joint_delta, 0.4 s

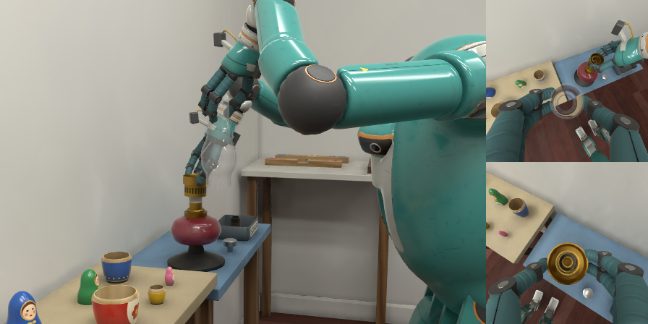R joints 66 40 -45 103 54 -86 128, 545 -80 208, 44 20 -87, 43 -90 1, 51, tips 0 -34 145, 12 34 146, -12 34 147. L joints 74 54 -30 120 -103 98 -50, 460 116 371, 45 -29 -84, -54 -84 0, 34, tips 0 26 145, 12 -24 146, -12 -26 146. Torso joints 487. Base. Camera 286 1242 441, 11 -98 -15, -99 -11 0

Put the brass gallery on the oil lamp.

R469491485492468531495485t500511498i500491499m500490499 L500500500500500500500485t500481494i500516495m500516495 B500500500
